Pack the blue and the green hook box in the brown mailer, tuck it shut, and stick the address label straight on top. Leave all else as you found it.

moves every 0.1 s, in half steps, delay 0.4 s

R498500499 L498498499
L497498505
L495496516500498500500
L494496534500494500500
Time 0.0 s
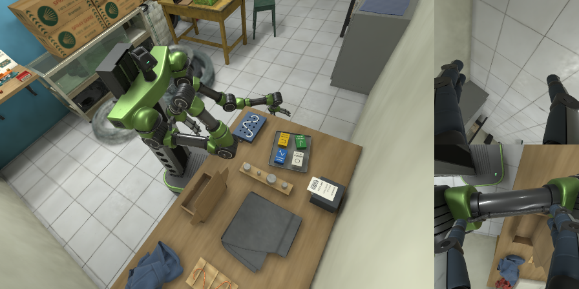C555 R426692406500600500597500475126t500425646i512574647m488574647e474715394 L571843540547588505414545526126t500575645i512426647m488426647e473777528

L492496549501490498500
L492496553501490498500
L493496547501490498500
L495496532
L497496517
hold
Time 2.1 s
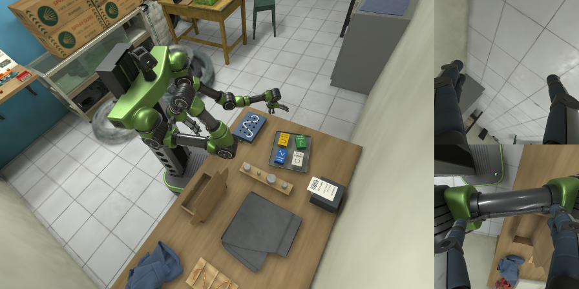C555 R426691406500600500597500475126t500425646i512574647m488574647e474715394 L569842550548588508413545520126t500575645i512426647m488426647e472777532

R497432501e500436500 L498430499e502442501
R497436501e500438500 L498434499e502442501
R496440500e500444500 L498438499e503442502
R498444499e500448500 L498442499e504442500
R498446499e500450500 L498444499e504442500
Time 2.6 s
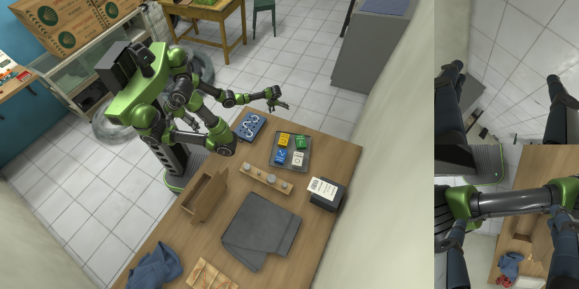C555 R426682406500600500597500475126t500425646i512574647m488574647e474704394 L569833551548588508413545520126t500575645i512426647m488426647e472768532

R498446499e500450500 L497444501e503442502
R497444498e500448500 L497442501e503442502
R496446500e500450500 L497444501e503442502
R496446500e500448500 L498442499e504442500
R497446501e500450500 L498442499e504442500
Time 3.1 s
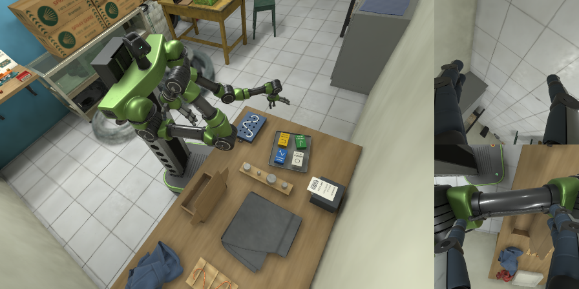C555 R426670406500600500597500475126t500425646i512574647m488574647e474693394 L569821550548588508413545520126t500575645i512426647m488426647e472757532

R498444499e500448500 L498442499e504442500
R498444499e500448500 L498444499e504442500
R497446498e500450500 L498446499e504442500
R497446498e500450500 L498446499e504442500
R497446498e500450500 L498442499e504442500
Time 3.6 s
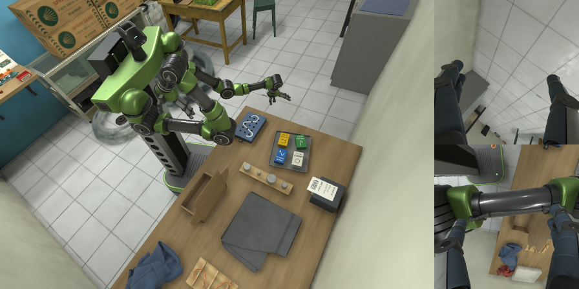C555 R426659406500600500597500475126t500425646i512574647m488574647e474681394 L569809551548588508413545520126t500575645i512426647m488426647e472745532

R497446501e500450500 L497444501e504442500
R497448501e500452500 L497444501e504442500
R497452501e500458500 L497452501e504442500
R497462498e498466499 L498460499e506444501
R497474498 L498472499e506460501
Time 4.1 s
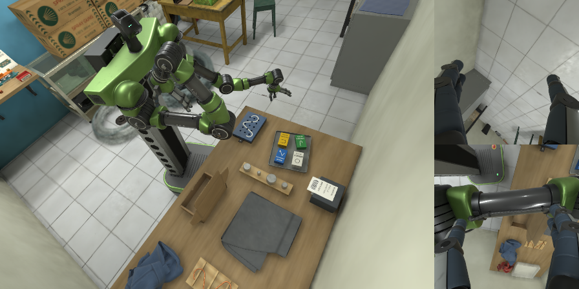C555 R426648406500600500597500475126t500425646i512574647m488574647e474670394 L569798550548588508413545520126t500575645i512426647m488426647e472734532

hold
hold
hold
hold
R497494501 L497492501
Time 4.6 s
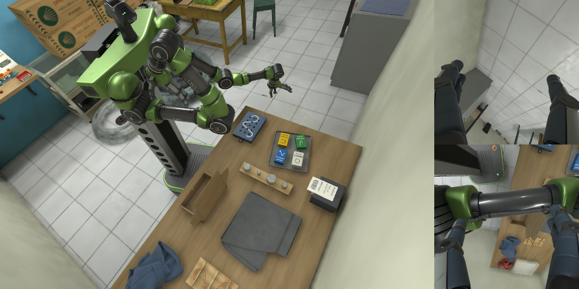C555 R426640406500600500597500475126t500425646i512574647m488574647e473663394 L569790551548588508413545520126t500575645i512426647m488426647e472725532

R497484501e500490500 L497484501e504482500
R497472501e500476500 L498470499e504468500
R497458498e498462499 L498456499e504452500
R497448498e500452500 L498444499e504446500
R497436498e501440498 L498434499e504444500
R496434500e500438500 L498432499e504444500
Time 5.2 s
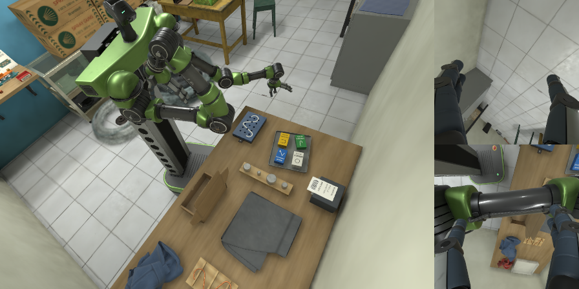C555 R426638406500600500597500475126t500425646i512574647m488574647e474661394 L569789551547588508413545520126t500575645i512426647m488426647e472723532

R496438500e500442500 L498436499e504444500
R497442501e500446500 L497440501e504444500
R498448499e500452500 L497446501e504444500
R498446499e500452500 L497446501e503444502
R497448498e500454500 L498448499e504444500
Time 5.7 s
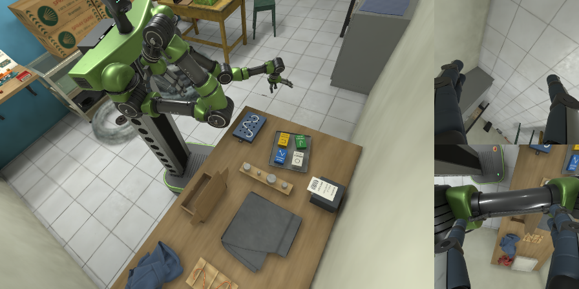C555 R426627406500600500597500475126t500425646i512574647m488574647e474649394 L569777551548588508413545520126t500575645i512426647m488426647e472713532

R496448500e500454500 L497446498e504444500
R496448500e500452500 L497444498e504442500
R496446500e500450500 L497442498e504440500
R497444498e500448500 L497442501e504440500
R497444498e500448500 L497442501e504440500
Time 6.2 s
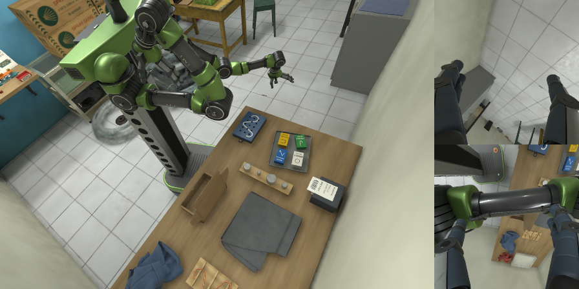C555 R426615406500600500597500475126t500425646i512574647m488574647e474638394 L569766551548588508413545520126t500575645i512426647m488426647e472702532

R498444499e500450500 L497442501e504440500
R498444499e500448500 L498442499e504440500
R496444500e500448500 L498442499e504440500
R496444500e500448500 L498442499e504440500
R496444500e500448500 L498442499e504440500
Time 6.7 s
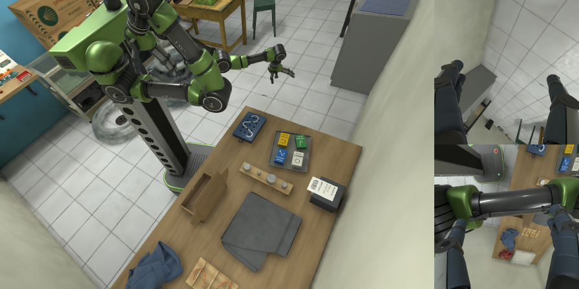C555 R426604406500600500597500475126t500425646i512574647m488574647e474627394 L569755551548588508413545520126t500575645i512426647m488426647e472691532

R497446498e500450500 L498444499e504440500
R497452498e500456500 L498450499e504440500
R497462498e498468499 L496460500e504446500
R496476500 L496474500e504462500
hold
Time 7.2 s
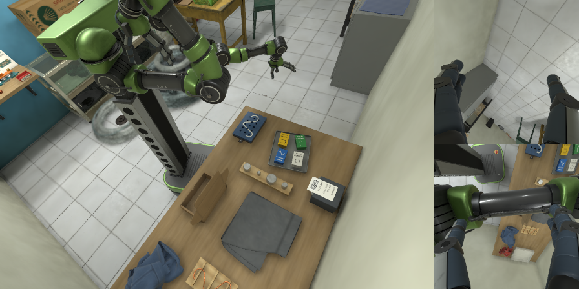C555 R426593406500600500597500475126t500425646i512574647m488574647e474615394 L569743551548588508413545520126t500575645i512426647m488426647e472679532

hold
L498496499
R498498499
hold
hold
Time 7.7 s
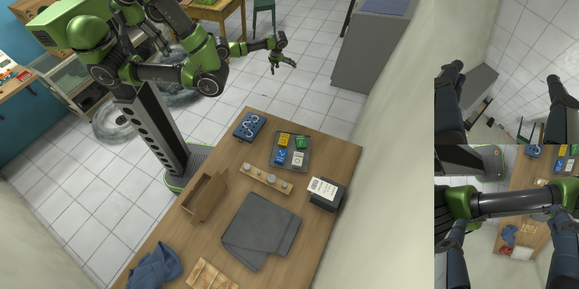C555 R426587406500600500597500475126t500425646i512574647m488574647e473611394 L569738551547588508413545520126t500575645i512426647m488426647e472673532

R502494497501500510500t500508500i500492500m500492500 L494496494502508501500t500491500i500509500m500509500
R510488492504500525500t500512500i500488500m500488500 L490498485502520504500t500488500i500512500m500512500
R521480484506502550500t500511500i500489500m500489500 L484500472508540507500t500489500i500511500m500511500
R532474477507502571500t500510499i500490499m500490499 L478500459511556509500t500489499i500511499m500511499
R543474470508504588500t500511500i500489500m500489500 L473500452514570511500t500489500i500511500m500511500
R552478463510504597500t500511500i500489500m500489500 L468500444515578514500t500489500i500511500m500511500
R558486457510506601500t500512500i500488500m500488500 L467500441517580515500t500488500i500512500m500512500
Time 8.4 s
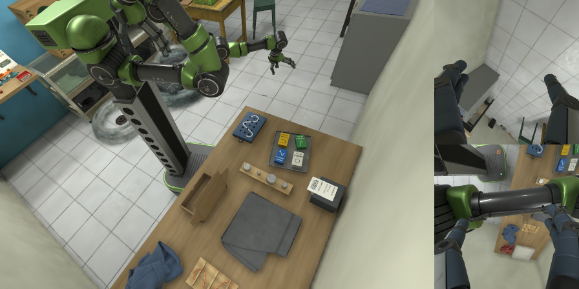C555 R427586406492600501597508475113t500434646i512564647m488564647e473615394 L568738549547588506414544526113t500566646i512436647m488436647e471674531

R561492455509506603500t500511500i500489500m500489500 L466500440517582515500t500488500i500512500m500512500
R563502451509504603500t500511500i500489500m500489500 L464498439517582515500t500489500i500512500m500512500
R566510451509502603500t500502500i500499500m500499500 L464498439517582515500t500497500i500502500m500502500
R565516448510500601500t500510499i500492499m500492499 L465498438517582515500t500489499i500509500m500509500
R566520446510496601500t500505500i500496500m500496500 L465498438518580513500t500498500i500501500m500501500
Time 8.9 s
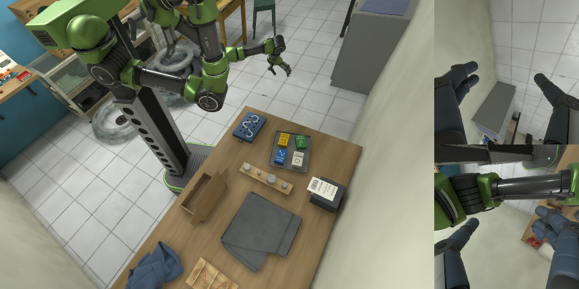C555 R436581399434575508571565475082t500450646i512549647m488549647e467637394 L563738539539592493435533569081t500550646i512451647m488451647e465678526

R565526445512494602500t500510499i500492499m500492499 L463498437518580513500t500489498i500510499m500510499
R562530446512490602500t500501500i500498500m500498500 L463498437520580514500t500501500i500501500m500501500
R558532448515488601500t500499500 L461496436521580515500
R554530451518484599500 L461494436524580514500
R551532453523482599500 L460494434524580514500
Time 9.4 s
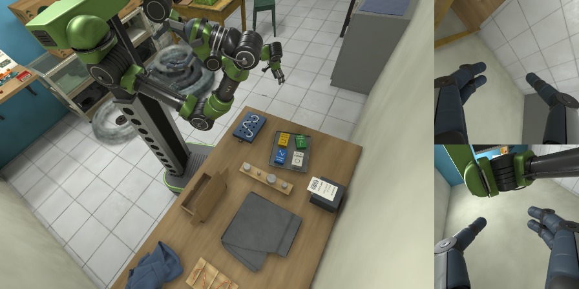C555 R449582389401511512508598480061t500461645i512539646m488539646e452663395 L556739526523596486482518597060t500539645i512461647m488461647e459683521

R548532454527480597500i500501500m500501500 L459494436525580512500i500499500m500499500
R544534454531478597500 L460494434525580512500
R542534455535476595500 L459494436526580511500
R541540454539474592500 L460494434526580511500
R542544453544472591500 L457494435526578511500
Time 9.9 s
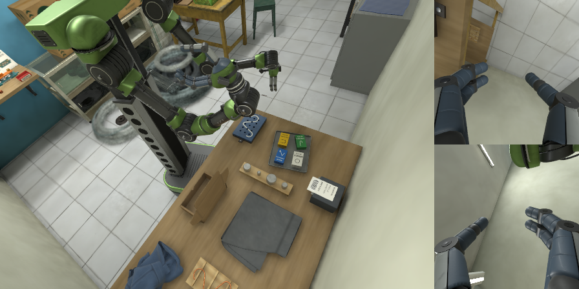C555 R462586378418442499443581488059t500461645i512537646m488537646e427684401 L548738513506600494537503593059t500539645i512463647m488463647e452686515

R542552453548472588500 L457492435527578509500
R541556454551474583500 L458492438527574509500
R533548468539480564500 L466492452521558508500
R522534478528488542500 L477494468515538506500
R514524485520494526500 L487496483507522504500
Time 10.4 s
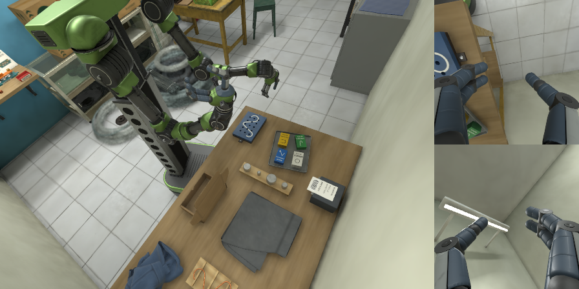C555 R472593368473409469406532489060t500461645i512538646m488538646e399695411 L540737500499599512581494558060t500539645i512462647m488462647e443690511

R510518487517496519500 L491498488505516503500
R508516491514496515500 L490498489505514503500
R505514491514496515500 L490498489506514501500
R505514491512496514500 L490496489504514500500
R505514491512496514500 L490496489504514500500
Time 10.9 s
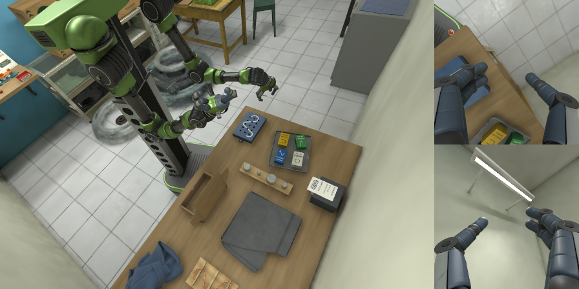C555 R479602361511416447402498482060t500461645i512538646m488538646e388696415 L535736492501597524596493526060t500539645i512462647m488462647e439691510

R508514491512496514500 L490496489503514502500
R509518489515496518500 L490496489505514503500
R519542476529490533500 L488496486508518502500
R528572463544482551500 L485496482510520503500
R532604454557472564500 L488498486508516502500
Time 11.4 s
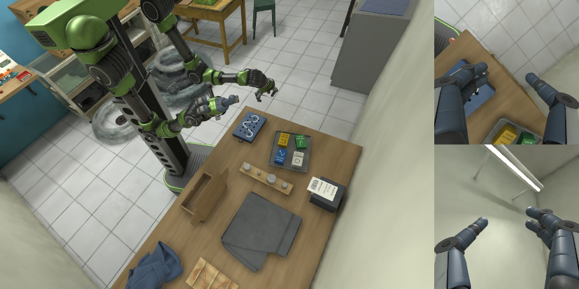C555 R481605359522423439403490478060t500461645i512538646m488538646e386696415 L533735489502596528598493516060t500539645i512462647m488462647e437691510

R527626453563462567500 L491498492503510502500
R512644460565454564500
R493650473567448560500
R467652490570444555500
R445650507572446554500
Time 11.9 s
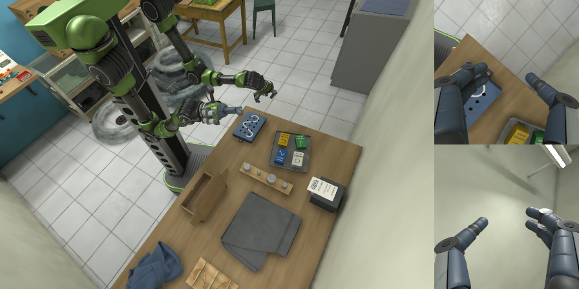C555 R487619351548452427412470463060t500461645i512538646m488538646e386696415 L531735486504595532600494504060t500539645i512462647m488462647e436692509

R425644525574452553500
R411640541572460554500
R405632551569470552500
R404622557564478549500
R420600553550486541500
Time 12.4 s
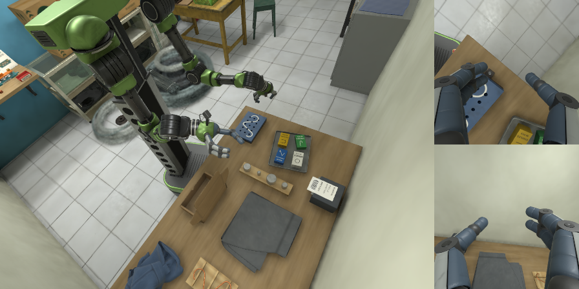C555 R484652347581512442448469420060t500461645i512538646m488538646e386696413 L531735486504595532600495503060t500539645i512462647m488462647e436692510

R439574541537492531500
R464544525521496519500
hold
hold
R498500503502500501500
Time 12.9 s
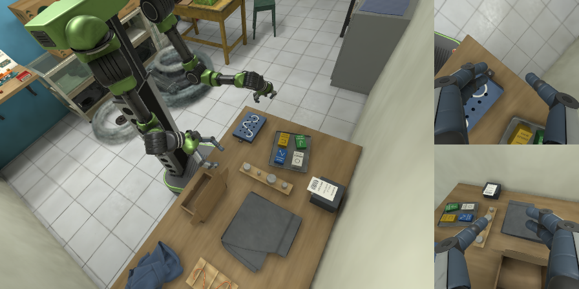C555 R466678358577558474471495404060t500461645i512538646m488538646e383697416 L531735486504595532600495503060t500539645i512462647m488462647e436692510

hold
hold
hold
hold
R496498502 L498500503
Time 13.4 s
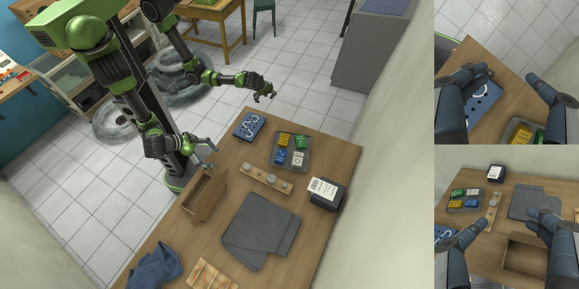C555 R463682360574564479472500404060t500461645i512538646m488538646e383697416 L531735486504595532600495503060t500539645i512462647m488462647e436692510

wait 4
B503500493
B508499480
B514498465
B520497451
B524496440
B528495431
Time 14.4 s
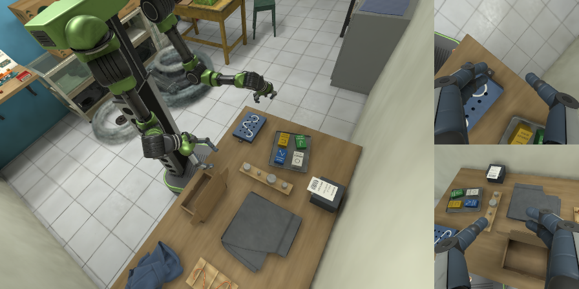C555 R461681358573564477470500405060t500461645i512538646m488538646e383697416 L532735483505595532600495501060t500539645i512462647m488462647e438692508

B529495426
R496498502 B530495425
B528495427
B526495433
B523496442
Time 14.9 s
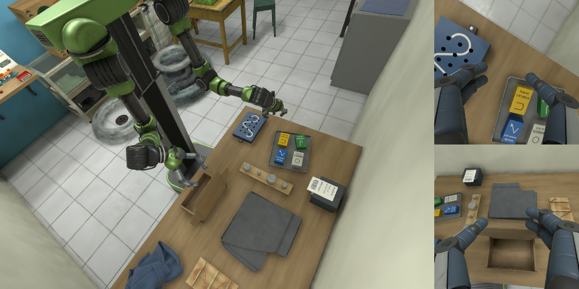C555 R445682336566564461449500414060t500461645i512538646m488538646e381697410 L542735442512595530598495479060t500539645i512462647m488462647e455692488

B519497454
B513498467
B506499482
hold
hold
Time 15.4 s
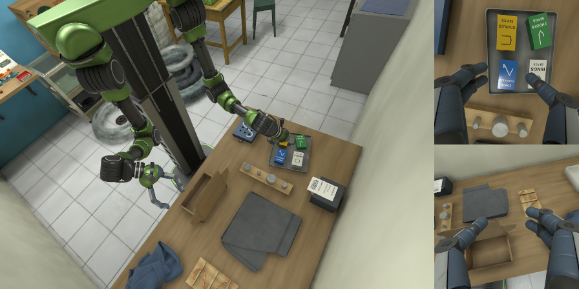C555 R423682318556564447431500427060t500461645i512538646m488538646e378697405 L541735399518594527590495457060t500539645i512462647m488462647e467692464

hold
hold
hold
hold
hold
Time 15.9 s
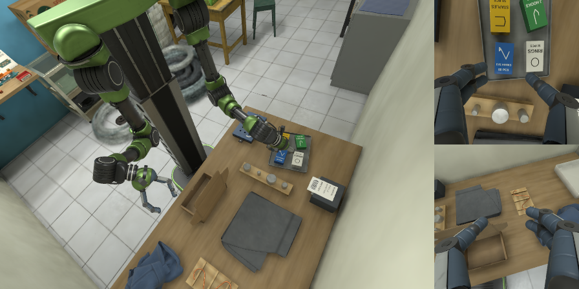C555 R419681317554564445429500430060t500461645i512538646m488538646e377697405 L540735394519595526589495454060t500539645i512462647m488462647e468692461

hold
R498500503
R497516498
R494540490501502498500
R485580477
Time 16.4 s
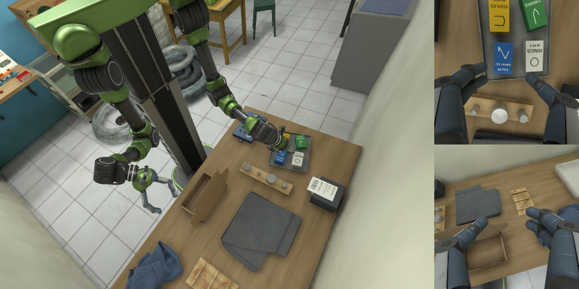C555 R420682316554564446429500430060t500461645i512538646m488538646e377697405 L540735394519595526589495454060t500539645i512462647m488462647e468692460

R477612468
R468640463501500498500
R462654462502498501500
R460656465
R463648469498498503500
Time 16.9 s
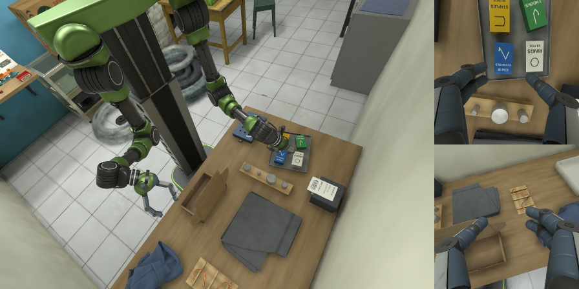C555 R418692313554564446429501430060t500461645i512538646m488538646e377697408 L540735394519595526589495454060t500539645i512462647m488462647e468692460

R469620477
R479588485
R485550494
hold
hold
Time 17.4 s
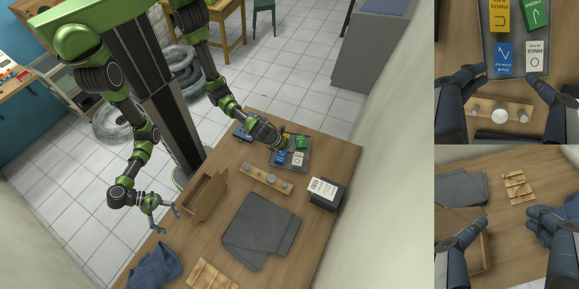C555 R411723306555564446430501429060t500461645i512538646m488538646e377697408 L540735394519595526589495454060t500539645i512462647m488462647e468692460

R499500502
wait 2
L501512505
L503526511
L505554519500498500500
L508574526
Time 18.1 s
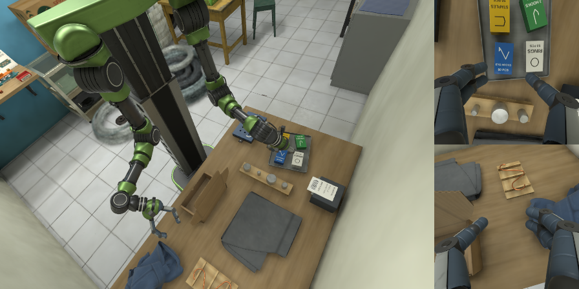C555 R409729304554564446429500429060t500461645i512538646m488538646e377697408 L540735394519595526589495454060t500539645i512462647m488462647e468692460

R501498503 L509588528500496500500
L508588526
L507580520
L505566515
L504546509
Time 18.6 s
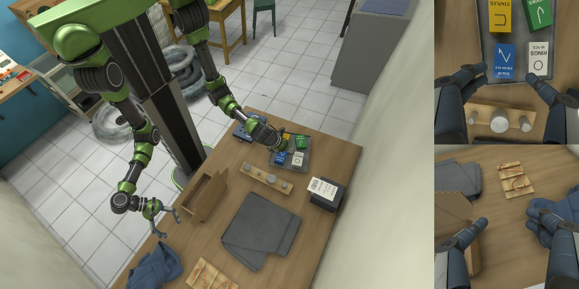C555 R409729304554564446429500429060t500461645i512538646m488538646e377697408 L541744397519595527589495455060t500539645i512462647m488462647e468693462

L503530506
hold
hold
hold
hold
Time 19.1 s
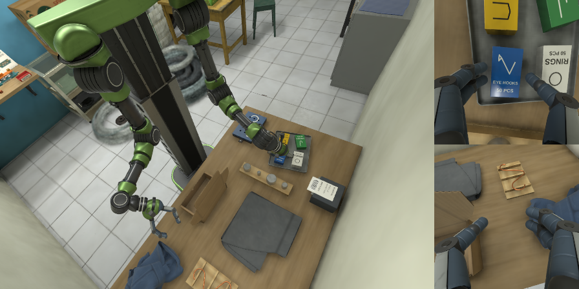C555 R409729304554564446429500429060t500461645i512538646m488538646e377697408 L543758400518594527590495456060t500539645i512462647m488462647e468693463

L498500503t500495500i500505500m500505500
L498502503
Lt500495500i500505500m500505500
L499502502t500495500i500505500m500505500
L499502502t500495500i500505500m500505500
Lt500495500i500505500m500505500
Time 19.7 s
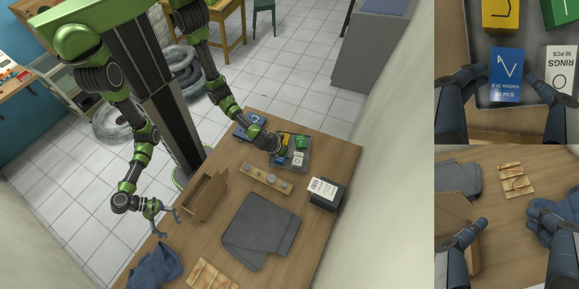C555 R409729304554564446429500429060t500461645i512538646m488538646e377697408 L543760400519595527590495456054t500536645i512465647m488465647e468693463

Lt500498500i500502500m500502500
L499498502t500495499i500504499m500504499
L501488503t500491498i500507498m500507498
L499474502t500490497
L491452504493494500500t500489497i500508498m500508498
L476434505483488502500t500490498
L451428508465474507500
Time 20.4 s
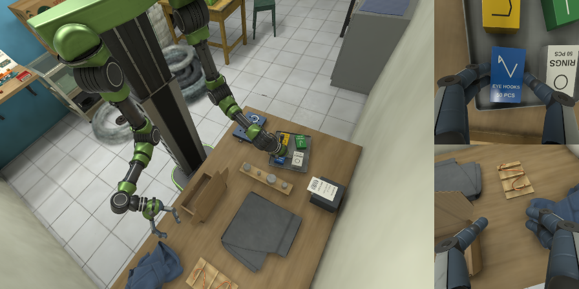C555 R409729304554564446429500429060t500461645i512538646m488538646e377697408 L543760400519595527590495456047t500533646i512469647m488469647e468693463

L428434511449462512500m500509498
L408444515435450515500
L397450518427442517500
L390454517424438523500
L387458515425436525500
